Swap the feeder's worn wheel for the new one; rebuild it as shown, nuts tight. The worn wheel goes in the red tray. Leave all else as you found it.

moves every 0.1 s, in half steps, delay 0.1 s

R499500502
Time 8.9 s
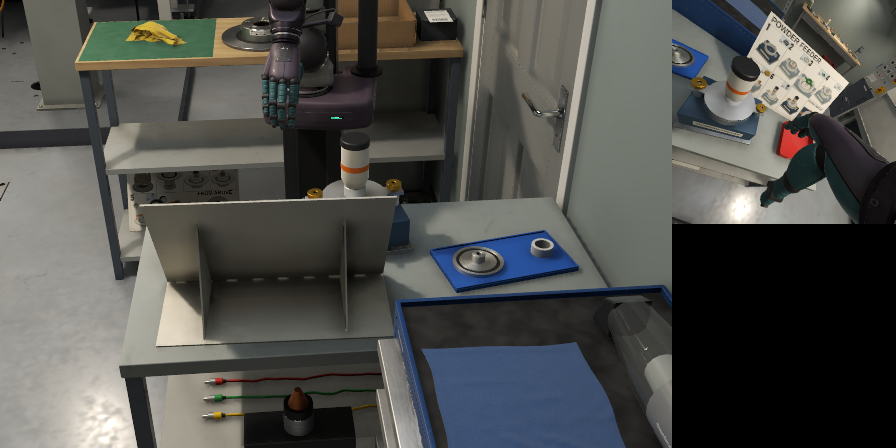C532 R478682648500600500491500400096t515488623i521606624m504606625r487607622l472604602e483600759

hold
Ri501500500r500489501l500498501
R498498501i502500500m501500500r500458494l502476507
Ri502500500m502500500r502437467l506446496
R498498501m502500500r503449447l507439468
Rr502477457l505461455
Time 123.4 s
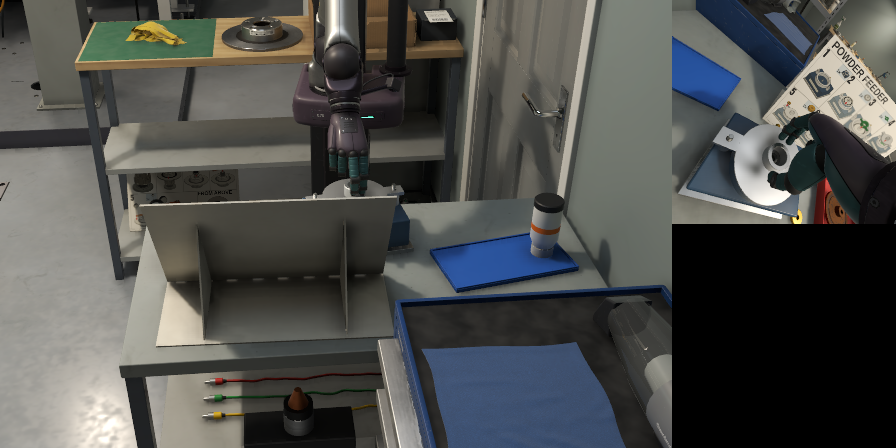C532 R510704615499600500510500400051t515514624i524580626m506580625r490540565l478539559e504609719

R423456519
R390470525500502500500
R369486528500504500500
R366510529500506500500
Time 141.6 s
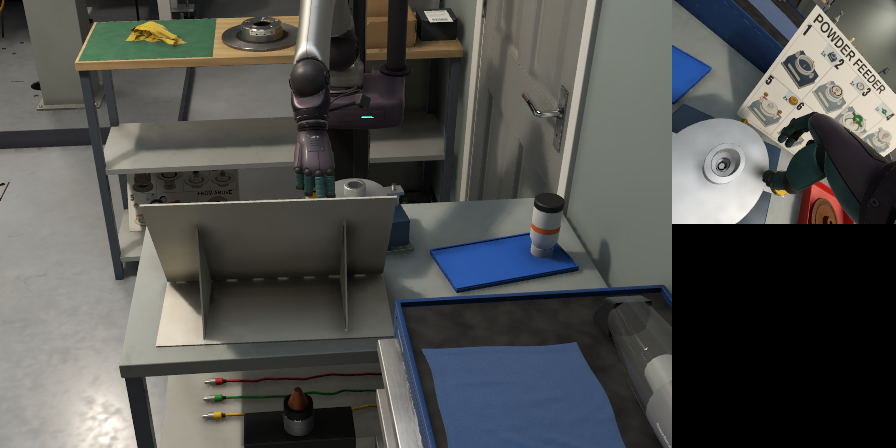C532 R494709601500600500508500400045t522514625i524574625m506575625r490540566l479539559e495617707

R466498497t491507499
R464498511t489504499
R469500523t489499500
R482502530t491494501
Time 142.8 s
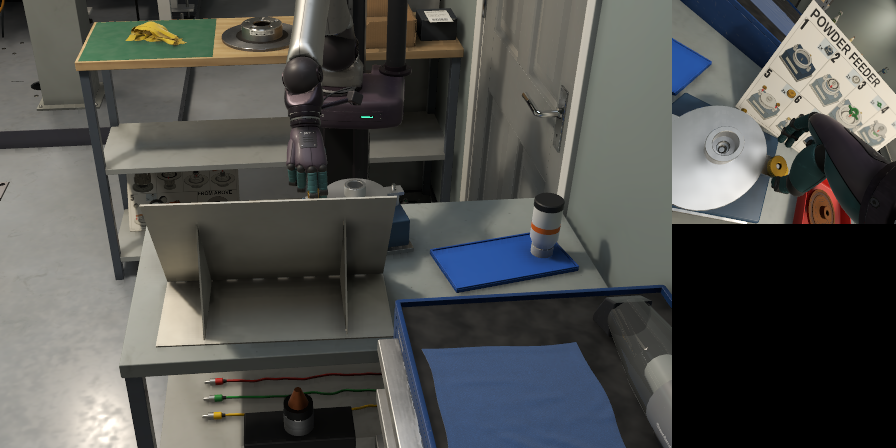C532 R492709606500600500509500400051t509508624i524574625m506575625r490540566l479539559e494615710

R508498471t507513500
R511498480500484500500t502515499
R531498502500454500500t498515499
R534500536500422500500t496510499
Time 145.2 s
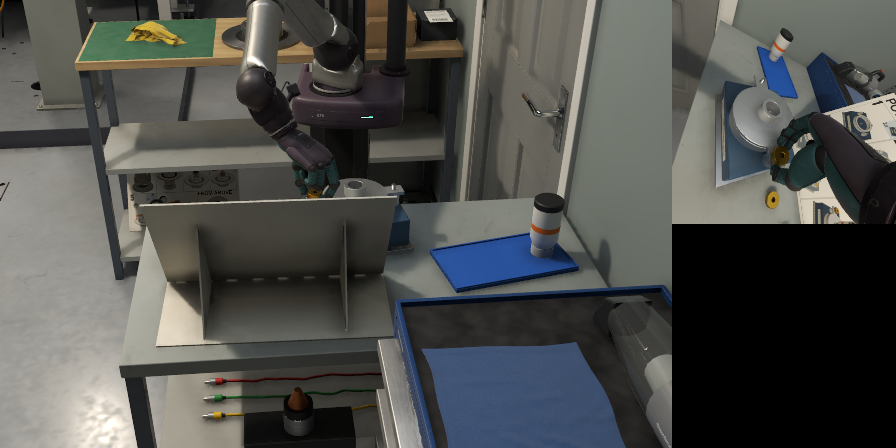C532 R490709611500600500591500458030t515523624i524570625m506568625r490540566l479539559e466630703

Rt500503500i500496500m500495500
R499498502t500499500i500496500m500500499
Ri500496500m500500499
Rt500505499i500499500m500496499
Rt501513497i499496498m499492498r500500498l500501498
Rr500500497l501500497
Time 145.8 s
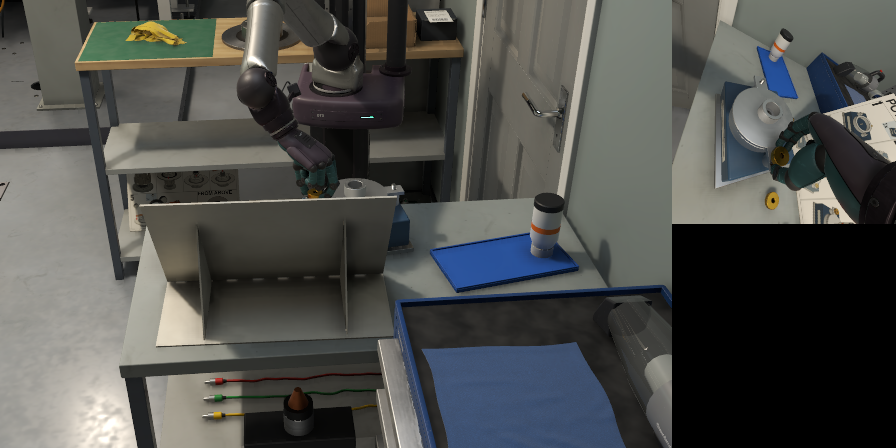C532 R490709611500600500591500458025t515525624i524565626m507565625r490540566l479539559e466630703

Rt501513497i499494498m500492497r500500497l501501497
Rt501514497m500491497r500500497l501501497
R499498502500506500500i499493499r500500497
R499498502500514500500t501515496r500500497l500500498
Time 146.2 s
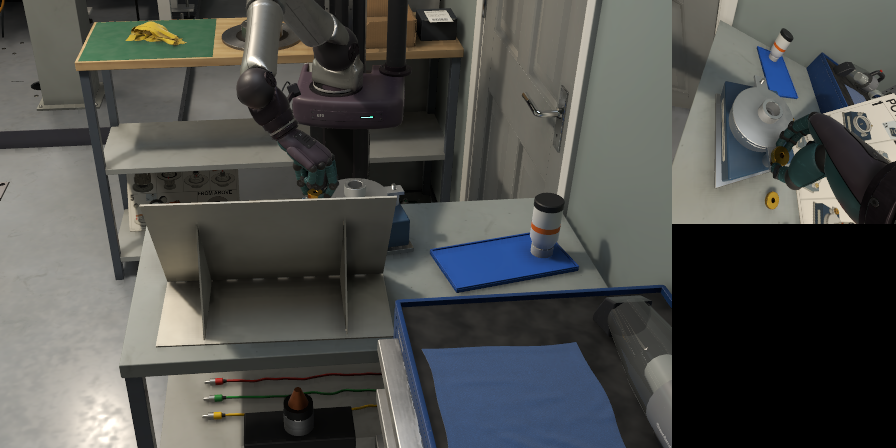C532 R490709611500600500591500458023t515526624i524565625m506564625r490540562l479540555e466630703

R499498502500532500500i499493498r500500497l500500498
R499498502500552500500t501516496m500491496l500500498
R499498502500570500500r500501497l500501498
R499498502500582500500m499490496l500501498
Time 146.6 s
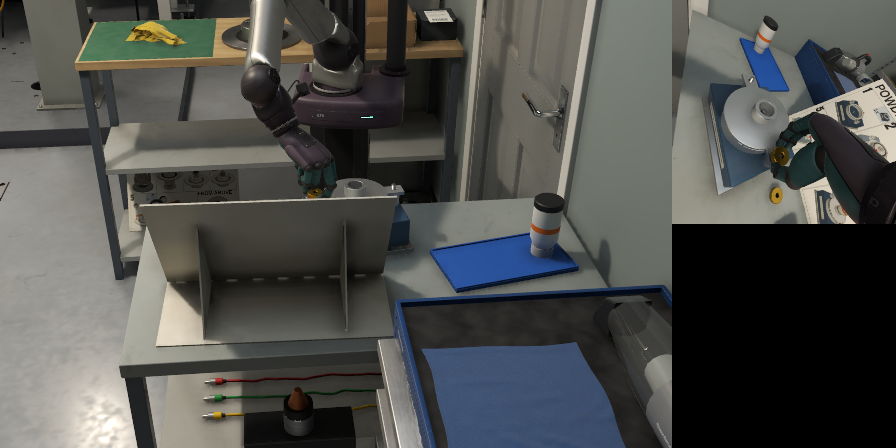C532 R490709611500600500580500440023t515526624i524564625m507564625r490540559l479540553e467626706

R499498502500588500500
R499498502500590500500r499501499l500501499
R499500504499588502500
R499500504499588502500t501517495i499493498r499502499
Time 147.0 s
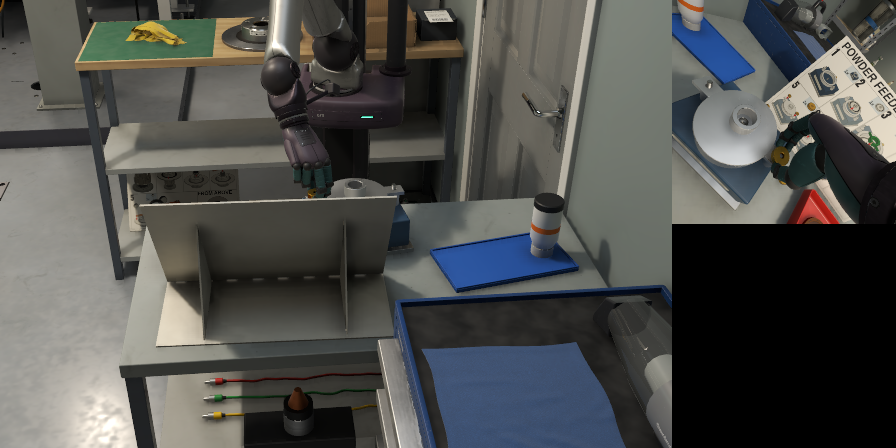C532 R490709610500600501540501408023t515526624i524564625m506564625r490541557l478542551e478617712

R499500504499588502500t501518495i499492498m500489496
R499500504500588500500t501520494m500488495
R499500504500588500500
R499500504499590502500
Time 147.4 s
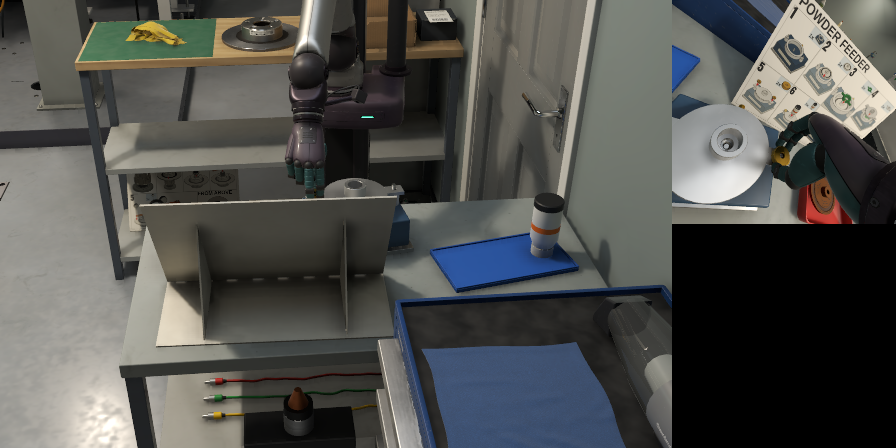C532 R490709610501600500489501401022t515527624i524564625m506564625r490543556l478542551e498612714

R499498504501588502500
R499498504501586502500e646548480
R499498504501574502500
R499498504501556502500
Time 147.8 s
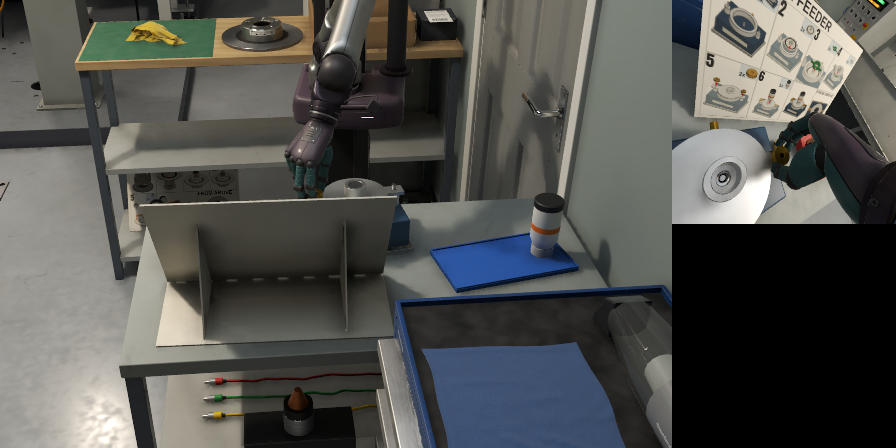C532 R490709610501600500442501419022t515527624i524564625m506565625r490543556l478542551e522616712

R499498504499536502500
hold
hold
R499498504502502501500t504519494i498492497m499486494
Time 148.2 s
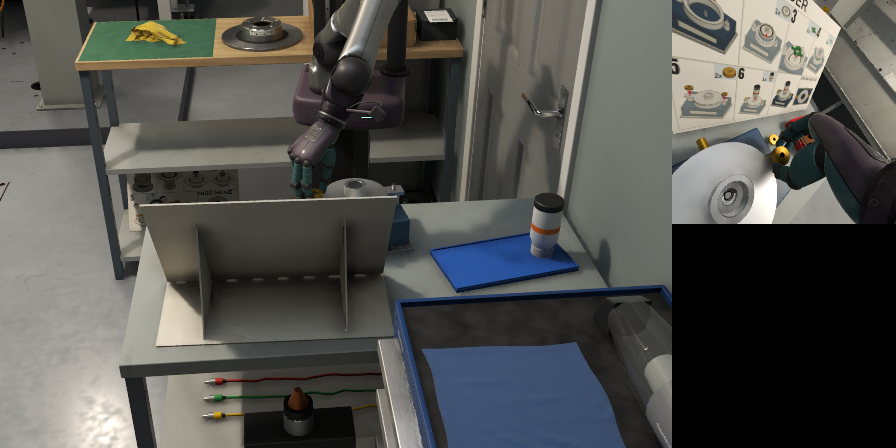C532 R490709610500600499427499432022t513527624i524564625m506565626r490543556l478542551e533622710

hold
hold
hold
Rt502509498i499496499m500493498
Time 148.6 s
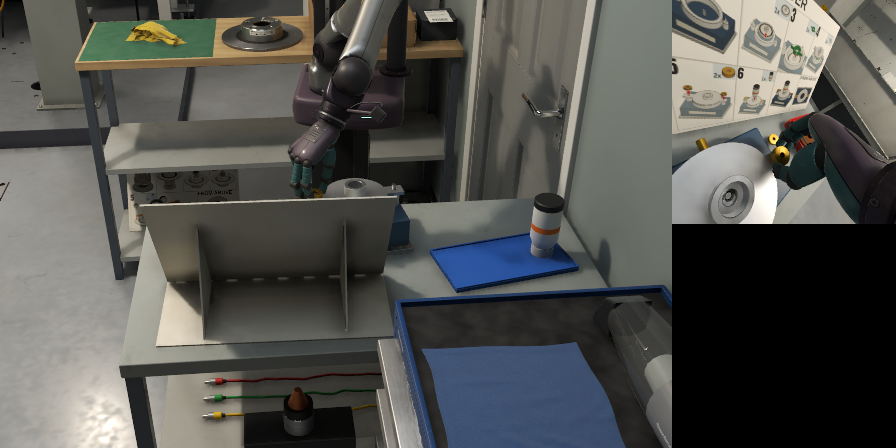C532 R490709610500600500426500433023t514527624i524564625m506566626r490543556l478542551e534622709

Rt499500500i500499500m500499500
Rt500498500i500502500m500502500
Rt500496500i500504500m500504500
Rt501492500i500509500m500509499r500499502l500499501
Rt501493500i500509500m500508499r501497503l501497503
Rt501496500i500506500m500505499r500498506l500499504
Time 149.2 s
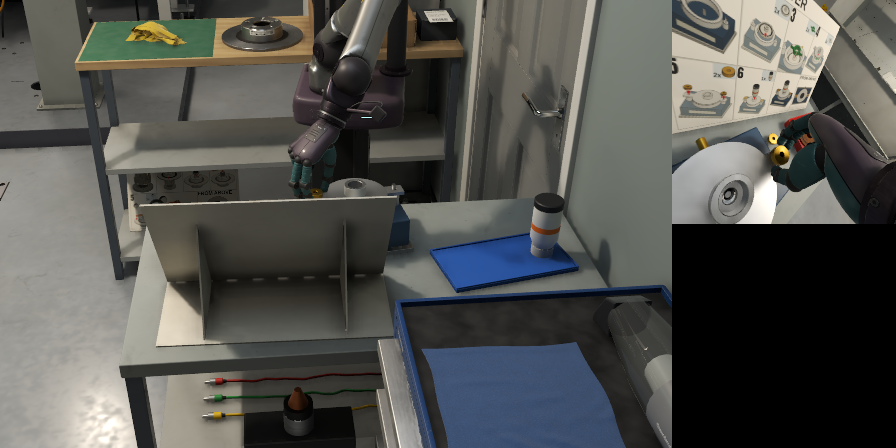C532 R490708611500600500426500433036t514521624i524571625m506573626r490542557l478541551e534622709

Ri500502500m500501500r500499504l500499503
Rr500500503l500501504
Rr500500502l501499504
R497490503r500500502l501499504
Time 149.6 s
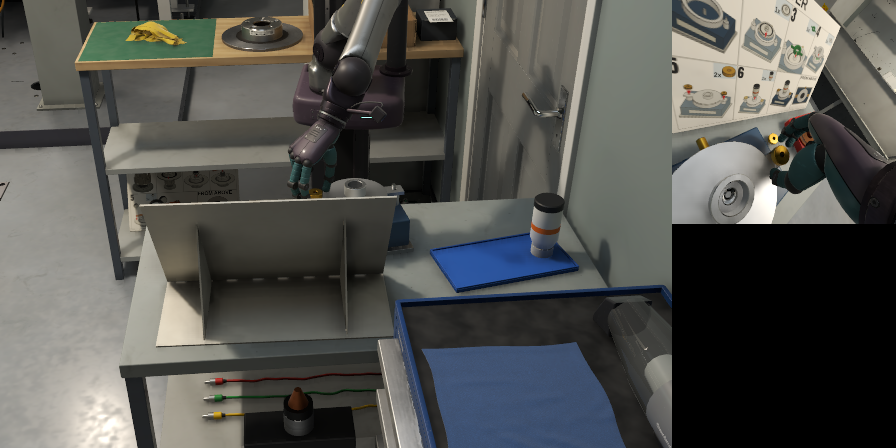C532 R491709611500600500426500433041t514519624i524575625m506575625r490540562l478540556e534622709

R497476503r500500502
R494460500500496500500r500500502
R487448495500486500500r500500502
R467450483500468500500
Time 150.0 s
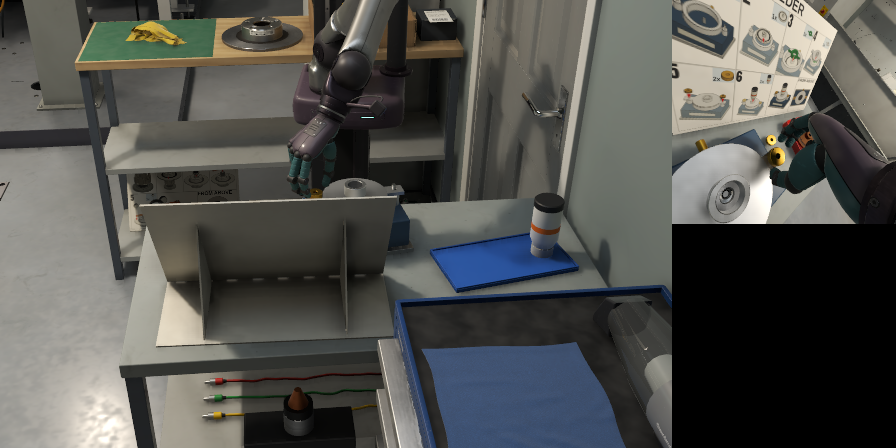C532 R490705610500600500427500432041t514519624i524575625m506575625r490540565l479539559e533621710

R442460470500448500500
R425492462501432498500
R420534456501422498500
R432574461498416499500
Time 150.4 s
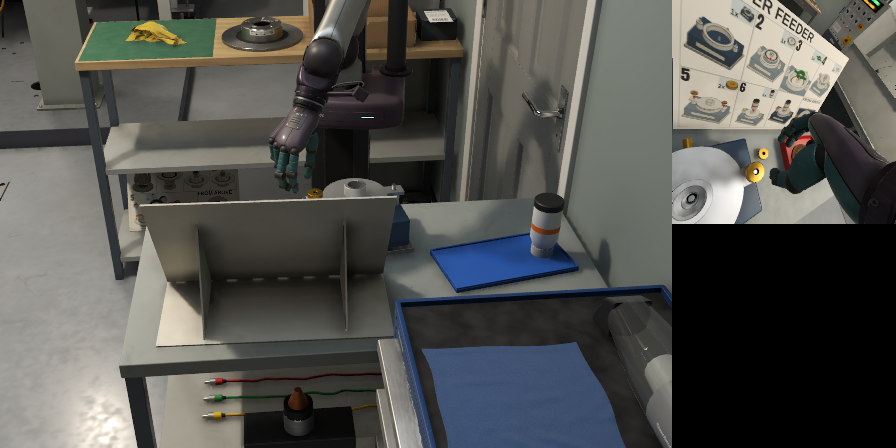C532 R481700605500600501451501413041t514519624i524575625m506575625r490540566l479539560e519616710

R448606470498414499500
R468616481496416499500
R484612490497422497500
R495592497497436497500
